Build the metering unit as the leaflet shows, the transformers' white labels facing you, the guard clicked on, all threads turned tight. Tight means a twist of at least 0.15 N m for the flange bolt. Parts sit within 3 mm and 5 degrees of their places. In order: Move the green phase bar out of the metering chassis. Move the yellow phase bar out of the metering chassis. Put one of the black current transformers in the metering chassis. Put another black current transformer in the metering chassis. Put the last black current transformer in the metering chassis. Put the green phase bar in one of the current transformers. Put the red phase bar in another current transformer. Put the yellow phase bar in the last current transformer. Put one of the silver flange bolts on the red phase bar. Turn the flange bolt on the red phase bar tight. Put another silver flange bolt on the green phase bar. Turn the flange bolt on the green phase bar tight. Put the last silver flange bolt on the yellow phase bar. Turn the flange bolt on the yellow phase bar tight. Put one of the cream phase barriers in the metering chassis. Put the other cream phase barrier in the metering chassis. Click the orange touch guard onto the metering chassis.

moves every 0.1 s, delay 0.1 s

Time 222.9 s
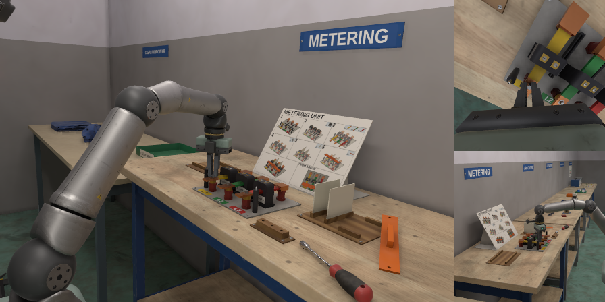C512 R492579539500600500595500468017e448517460

R500500500500499500500
R500501500500497500500
R500500500500484500500
R500500500500469500500
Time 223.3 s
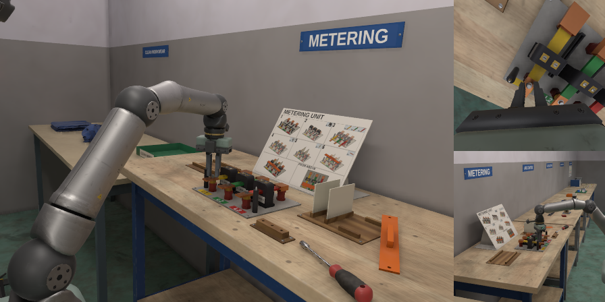C512 R492579539500600500598500479017e449517460

R500500500500456500500
R499500500500448500500
R500500500500445500500e511501494
R500500500500445500500
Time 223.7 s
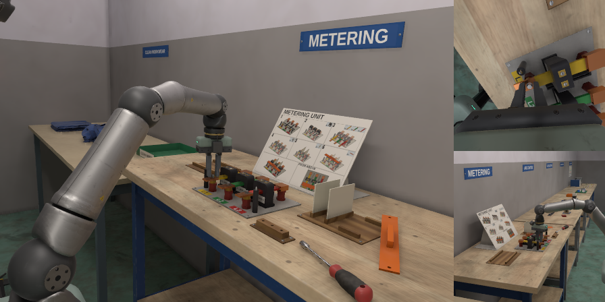C512 R492579539500600500591500541017e451517458

R501501500500445500500
R499500500500445500500
R500500500500444500500
R500500500500445501500
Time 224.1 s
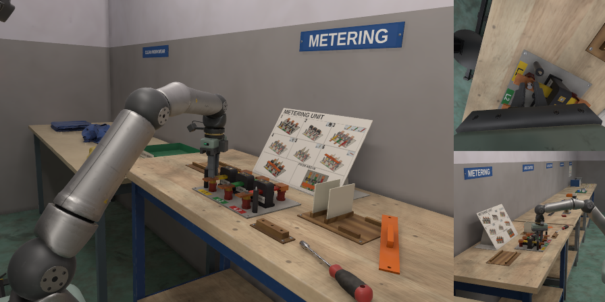C512 R492579539501600500530499596017e455517456

R500501500499445501500
R500500500500444500500e512505496
R500500500500444500500
R501500500500445500500
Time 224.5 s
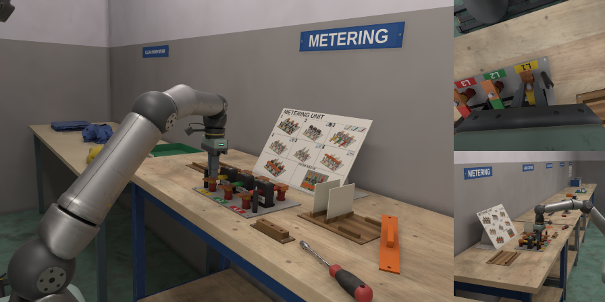C512 R492579539500600500439500579017e461519454

R500500501500445500500
R500500500500445500500
R500500500500445500500e512505495
R500500500500445500500
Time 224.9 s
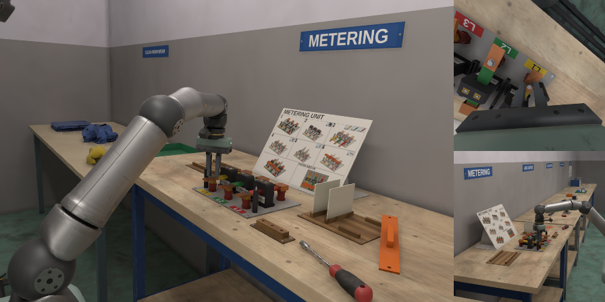C512 R492579539500600500402500517017e463521453

R500500499500444500500
R499501500500444500500
R500500500500445500500
R500500500500445500500e512509497
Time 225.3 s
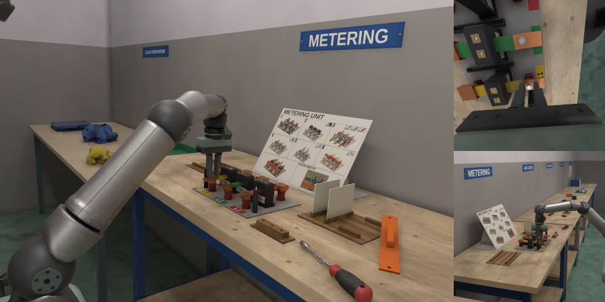C512 R492579539500600500422500437017e468523452

R500500500500445500500
R500500500500446500500
R500500500500452500500
R501500500500462500500
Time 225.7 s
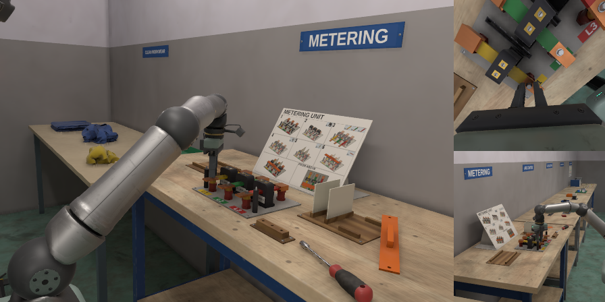C512 R492579539500600500493500400017e473527451

R500500500500478500500
R500500500
hold
hold
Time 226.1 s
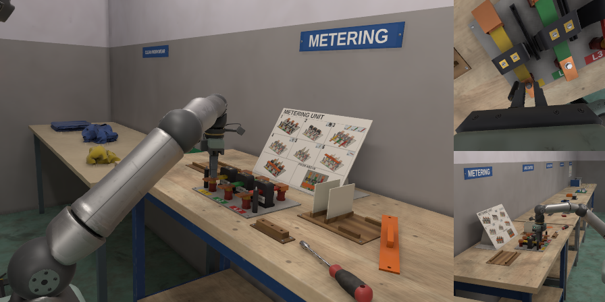C512 R492579539500600500521500402017e475528450

R500500500500500500483
hold
hold
hold
R500500499500509500500
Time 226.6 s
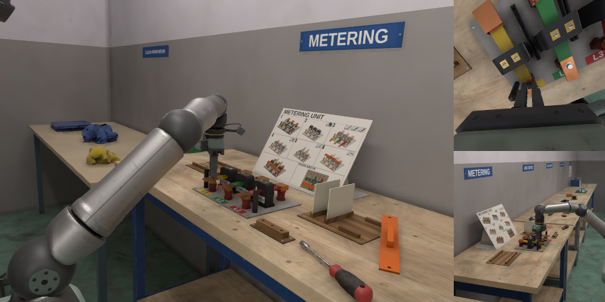C512 R492579539500600500521500402009e475528451

R500500499500524500500e498498500
R500500499500538500500
R500500499500549500500
R500500499500554500500
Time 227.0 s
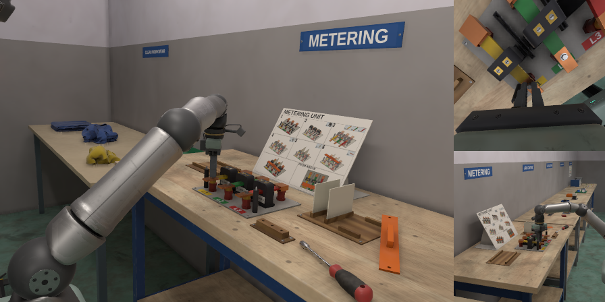C512 R492579539500600500478500402009e472526451

R500500499499555500500
R500500499499556500500e492494503
R500500499500557500500
R500500499500556500500
